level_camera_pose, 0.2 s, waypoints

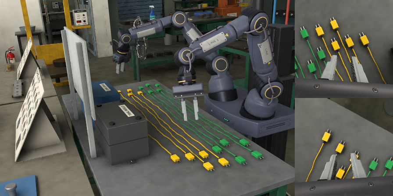R -188 462 1751, -22 93 28, 59 -10 80, 29. L 135 466 1037, 6 93 -36, -99 10 11, 29. Camera 1456, -2 35 94, 100 6 0
R453615688478593528559490580029 L534617509506593464401510511029

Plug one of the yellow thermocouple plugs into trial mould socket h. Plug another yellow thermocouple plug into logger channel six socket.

R446622689477591533572493569029 L529623504509591460400508495029
